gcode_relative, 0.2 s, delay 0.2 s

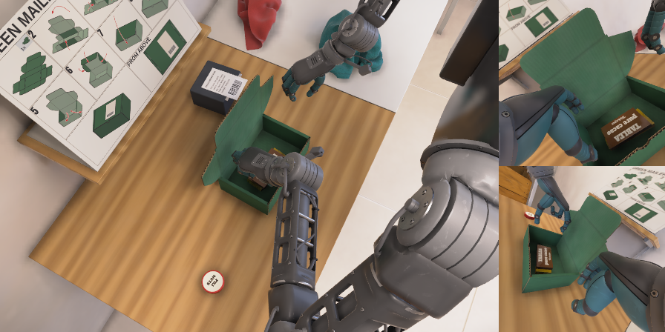R 394 -160 138, 12 9 -99, 71 69 14, 31, tips 15 24 124, 21 70 125, 4 70 125, -13 70 122. L 397 94 131, 12 -2 -99, -98 15 -12, 76, tips 15 -1 124, 24 -92 126, 7 -92 125, -10 -40 66. Base. Camera 161 483 1138, 23 -36 -91, -88 -47 -4

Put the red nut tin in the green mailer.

T1 G91 G1 X0.0 Y0.0 Z0.0 A0.0 B0.0 C0.0 S31.0
T2 G91 G1 X-3.5 Y44.3 Z-2.7 A-0.3 B-1.0 C0.1 S75.5
